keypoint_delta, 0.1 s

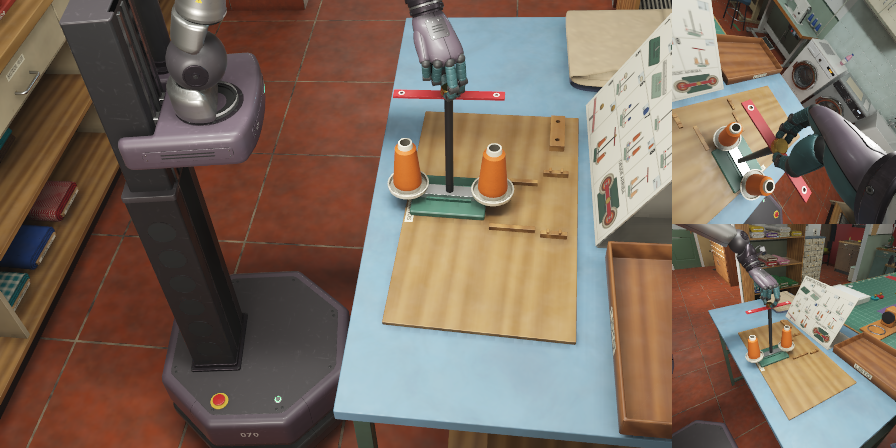R 102 890 1151, 0 100 1, 29 1 -96, 21, tips 15 29 124, 24 64 125, 6 64 125, -10 43 56, -22 41 51. Base. Camera 1186, -8 73 68, 99 11 0

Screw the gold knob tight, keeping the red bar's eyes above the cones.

R501499501518500483480499512t502514496i499493499m500494498r500499500l500500500 B500500500
